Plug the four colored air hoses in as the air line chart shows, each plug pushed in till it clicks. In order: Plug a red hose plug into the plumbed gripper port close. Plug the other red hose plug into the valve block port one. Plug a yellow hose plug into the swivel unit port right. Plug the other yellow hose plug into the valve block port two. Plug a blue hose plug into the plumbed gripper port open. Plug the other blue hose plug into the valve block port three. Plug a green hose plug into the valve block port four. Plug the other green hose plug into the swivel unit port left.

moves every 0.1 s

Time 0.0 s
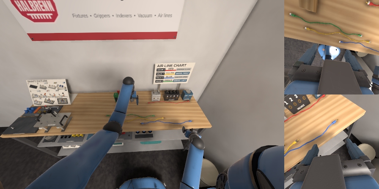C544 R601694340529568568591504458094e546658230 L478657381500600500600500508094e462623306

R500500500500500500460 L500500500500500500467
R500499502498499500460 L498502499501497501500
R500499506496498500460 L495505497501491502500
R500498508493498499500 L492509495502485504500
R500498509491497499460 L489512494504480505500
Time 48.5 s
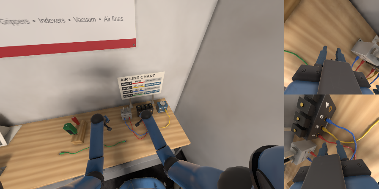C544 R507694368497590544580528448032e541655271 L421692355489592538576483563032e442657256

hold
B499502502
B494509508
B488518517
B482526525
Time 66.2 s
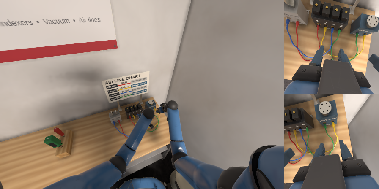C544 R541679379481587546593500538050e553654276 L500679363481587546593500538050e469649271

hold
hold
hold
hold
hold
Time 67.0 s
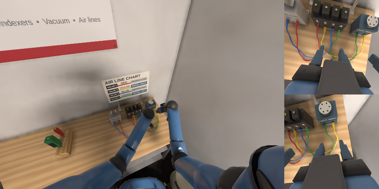C544 R541679379481587546593500538050e553654276 L501679363481587546593500538050e469649271

done
